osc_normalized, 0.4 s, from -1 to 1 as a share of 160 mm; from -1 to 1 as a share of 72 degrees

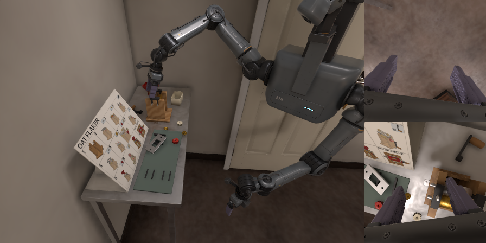R 433 -645 1062, 30 -13 -95, -47 -88 -3, 72. L 461 -10 655, 2 -4 -100, -95 30 -3, 94. Base. Camera 1025 130 1623, -58 -52 -63, -67 74 0

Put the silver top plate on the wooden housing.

[0.274, 0.412, -0.283, -0.044, -0.073, 0.220, -0.53, 0.000, 0.000, 0.000, 0.000, 0.000, 0.000, -1.00, 0.000, 0.000, 0.000]
